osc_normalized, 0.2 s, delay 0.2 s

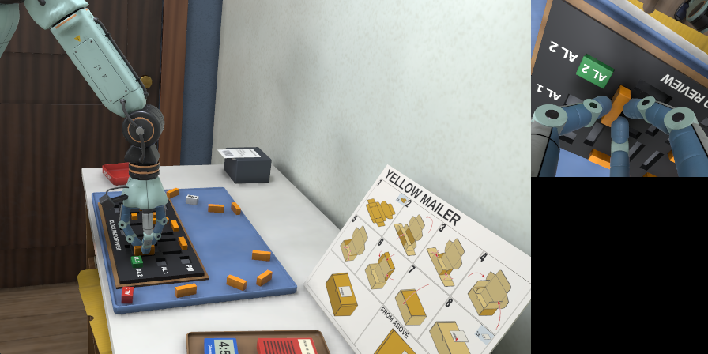R 382 -60 899, 3 -4 -100, -19 98 -5, 12, tips 0 -17 147, 10 7 146, -11 7 146. Base. Camera 417 -1121 1463, 18 92 -35, 98 -15 10

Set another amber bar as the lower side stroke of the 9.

[-0.002, -0.003, -0.033, 0.000, 0.000, 0.000, 1.00, 0.000, 0.000, 0.000, 0.000, 0.000, 0.000, 0.000, 0.000, 0.000, 0.000, 0.000, 0.000]
